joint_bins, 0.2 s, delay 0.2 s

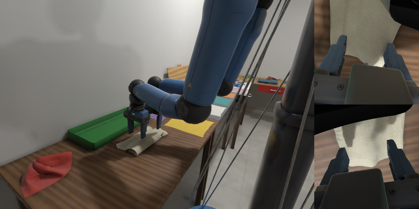R joints -25 6 88 0 -94 -65, 443 -48 69, 2 0 -100, 100 0 2, 66. L joints -21 5 89 0 -94 -69, 448 78 69, 1 0 -100, -100 0 -1, 64. Torso joints 776. Base. Camera -2 626 456, 50 -80 -32, -84 -54 4

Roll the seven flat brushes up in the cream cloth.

125 123 130 128 129 131 205 126 122 132 127 132 130 201 128 128 128 128
